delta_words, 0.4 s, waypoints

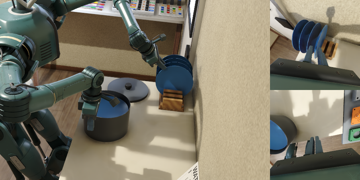R -86 897 1076, -1 100 0, -8 0 -100, 5. L 201 891 1539, 61 73 29, 14 27 -95, 18. Base. Camera 1081, 5 56 83, 100 -8 0

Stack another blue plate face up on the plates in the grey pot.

R right 0 open 3 L right 13 down 18 away 4 tipnear 1 B500500500
